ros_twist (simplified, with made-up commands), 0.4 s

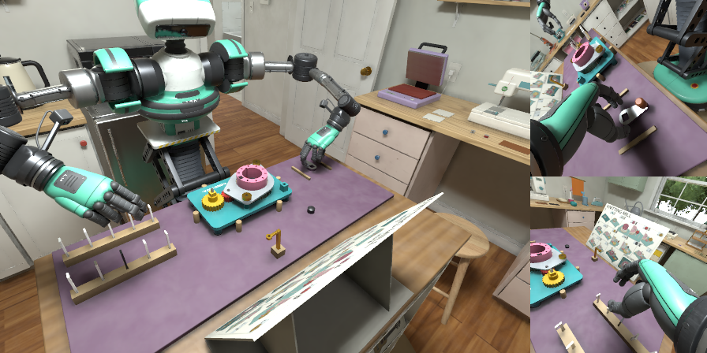R 523 -329 178, -1 46 -89, 88 43 21, 37, tips 15 21 124, 24 73 126, 6 72 125, -10 40 66, -21 39 59. L 456 284 48, -1 0 -100, 13 99 0, 45, tips 15 -17 125, 23 -77 126, 7 -77 125, -10 -40 66, -22 -39 60. Base. Camera 1005 -380 558, -64 52 -57, 61 79 4

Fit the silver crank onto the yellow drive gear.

right_twist: {linear: {x: 0.000, y: 0.000, z: 0.000}, angular: {x: 0.00, y: 0.00, z: 0.00}}
right_gripper: {position: 0.037}
right_thumb: {thumb_x: 0.000, thumb_y: 0.000, thumb_z: 0.000}
right_index: {index_x: 0.000, index_y: 0.000, index_z: 0.000}
right_middle: {middle_x: 0.000, middle_y: 0.000, middle_z: 0.000}
right_ring: {ring_x: 0.000, ring_y: 0.000, ring_z: 0.000}
right_little: {little_x: 0.000, little_y: 0.000, little_z: 0.000}
left_twist: {linear: {x: -0.001, y: 0.000, z: -0.035}, angular: {x: 0.00, y: 0.00, z: 0.00}}
left_gripper: {position: 0.045}
left_thumb: {thumb_x: 0.000, thumb_y: 0.000, thumb_z: 0.000}
left_index: {index_x: 0.000, index_y: 0.000, index_z: 0.000}
left_middle: {middle_x: 0.000, middle_y: 0.000, middle_z: 0.000}
left_ring: {ring_x: 0.000, ring_y: 0.000, ring_z: 0.000}
left_little: {little_x: 0.000, little_y: 0.000, little_z: 0.000}
cmd_vel: {linear: {x: 0.000, y: 0.000}, angular: {z: 0.000}}
